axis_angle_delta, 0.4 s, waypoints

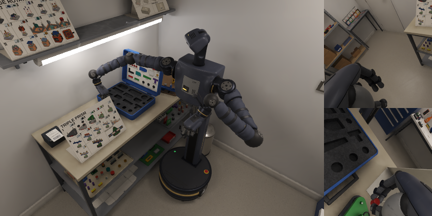R 379 -635 168, 18 -15 -97, -24 95 -19, 5, tips 15 36 123, 24 55 125, 6 57 125, -10 43 56, -22 42 51. L 437 201 386, 0 0 -100, -94 34 0, 21, tips 15 -29 125, 24 -65 125, 7 -65 125, -10 -41 66, -21 -39 60. Base. Camera 1126 556 1192, -61 -47 -64, -63 78 2

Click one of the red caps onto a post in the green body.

right position: 1.3 0.9 -4.7; rotation: 0.32 0.07 -0.94 34.1; gripper: 0.0; thumb: 0.2 1.9 -0.8; index: -0.2 -1.0 -0.4; middle: 0.0 -1.1 -0.5; ring: 0.0 -0.1 0.0; little: 0.1 -0.1 0.1
left position: -0.1 0.0 0.1; gripper: 2.2; thumb: 0.0 0.0 0.0; index: 0.0 0.0 -0.1; middle: 0.0 0.0 0.0; little: -0.1 0.0 -0.1
